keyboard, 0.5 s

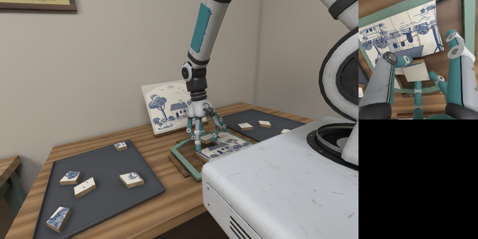R 81 292 583, 13 98 -12, -72 18 67, 51, tips 0 -34 146, 89 -29 145, 19 26 146, -20 27 147, -89 -29 145. Base. Camera 341, -3 34 94, 100 9 0

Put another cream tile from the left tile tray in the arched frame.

> a1 f16 w2 x15
